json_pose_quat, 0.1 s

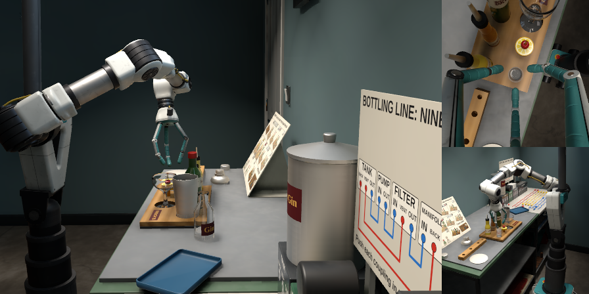R 402 190 137, 9 -34 -93, -97 18 -16, 52, tips 0 -33 199, 28 16 199, -28 16 200. Base. Camera 615 -1276 481, -2 98 -19, 100 2 -2
{"arm": {"position": [0.402, 0.190, 0.137], "rotation": [0.072, 0.617, -0.766, 0.166], "gripper": 0.052, "thumb": [0.000, -0.033, 0.199], "index": [0.028, 0.016, 0.199], "middle": [-0.028, 0.016, 0.200]}, "base": [0.000, 0.000, 0.000]}

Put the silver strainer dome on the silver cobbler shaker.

{"arm": {"position": [0.402, 0.187, 0.137], "rotation": [0.071, 0.617, -0.766, 0.164]}, "base": [0.000, 0.009, 0.000]}
